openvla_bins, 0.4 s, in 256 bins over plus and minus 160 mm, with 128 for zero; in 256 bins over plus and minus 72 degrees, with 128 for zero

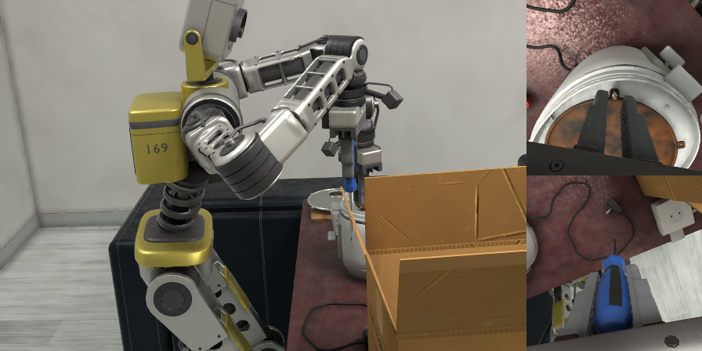R 157 -14 1376, 7 94 33, -27 34 -90, 24. L 215 48 1674, 7 94 33, -39 -28 88, 14. Base. Camera 817, -7 -94 -33

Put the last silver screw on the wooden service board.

128 128 128 128 128 128 0 128 135 131 128 128 129 32 128 128 128
